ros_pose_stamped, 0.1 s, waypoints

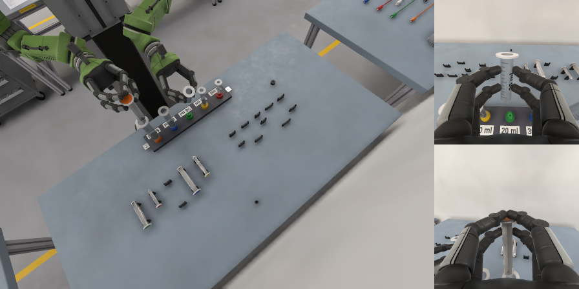R 437 -91 290, 98 17 -1, 17 -98 0, 0, tips 18 -6 146, 18 7 146, -18 16 147, -18 -14 147. L 447 62 172, 92 1 -39, 1 -100 -1, 16, tips 18 16 145, 18 -16 145, -18 -16 145, -18 16 145. Base. Camera 820 -66 675, -33 18 -93, 61 79 -7
right_pose: {position: {x: 0.4373, y: -0.0907, z: 0.2899}, orientation: {x: -0.709, y: -0.062, z: -0.700, w: 0.060}}
right_gripper: {position: 0.0000}
right_thumb: {thumb_x: 0.0184, thumb_y: -0.0059, thumb_z: 0.1463}
right_index: {index_x: 0.0184, index_y: 0.0070, index_z: 0.1464}
right_middle: {middle_x: -0.0184, middle_y: 0.0157, middle_z: 0.1469}
right_ring: {ring_x: -0.0184, ring_y: -0.0142, ring_z: 0.1470}
left_pose: {position: {x: 0.4465, y: 0.0624, z: 0.1716}, orientation: {x: -0.833, y: -0.001, z: -0.553, w: 0.006}}
left_gripper: {position: 0.0161}
left_thumb: {thumb_x: 0.0185, thumb_y: 0.0158, thumb_z: 0.1454}
left_index: {index_x: 0.0184, index_y: -0.0163, index_z: 0.1452}
left_middle: {middle_x: -0.0184, middle_y: -0.0164, middle_z: 0.1450}
left_ring: {ring_x: -0.0184, ring_y: 0.0157, ring_z: 0.1451}
base: {forward: 0.0000, left: 0.0000, turn_left: 0.000}

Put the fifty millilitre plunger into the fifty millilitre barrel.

right_pose: {position: {x: 0.4231, y: -0.0980, z: 0.2825}, orientation: {x: -0.702, y: -0.061, z: -0.707, w: 0.063}}
right_gripper: {position: 0.0008}
right_thumb: {thumb_x: 0.0184, thumb_y: -0.0035, thumb_z: 0.1452}
right_index: {index_x: 0.0184, index_y: 0.0031, index_z: 0.1448}
right_middle: {middle_x: -0.0184, middle_y: 0.0097, middle_z: 0.1443}
right_ring: {ring_x: -0.0184, ring_y: -0.0074, ring_z: 0.1448}
left_pose: {position: {x: 0.4227, y: 0.0489, z: 0.1350}, orientation: {x: -0.736, y: 0.003, z: -0.677, w: 0.002}}
left_gripper: {position: 0.0016}
left_thumb: {thumb_x: 0.0185, thumb_y: 0.0002, thumb_z: 0.1381}
left_index: {index_x: 0.0184, index_y: 0.0097, index_z: 0.1323}
left_middle: {middle_x: -0.0184, middle_y: 0.0076, middle_z: 0.1340}
left_ring: {ring_x: -0.0184, ring_y: -0.0093, ring_z: 0.1331}
base: {forward: -0.0002, left: -0.0003, turn_left: 0.000}
